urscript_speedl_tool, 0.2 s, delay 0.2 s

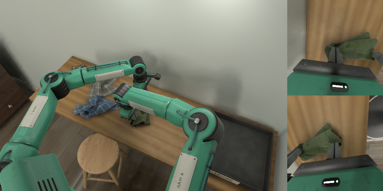R -46 861 505, 17 98 4, -41 11 -90, 2. L 14 858 642, 20 98 -9, -44 1 -90, 2. Base. Camera 927, 0 80 60, 100 0 0

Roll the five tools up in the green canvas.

speedl(in_tool([-0.016, -0.006, -0.034, 0.00, 0.00, 0.00]), a=5) # right
rq_move(253) # right
speedl(in_tool([-0.016, 0.004, -0.035, 0.00, 0.00, 0.00]), a=5) # left
rq_move(255) # left
set_base([0.000, 0.000, 0.00])
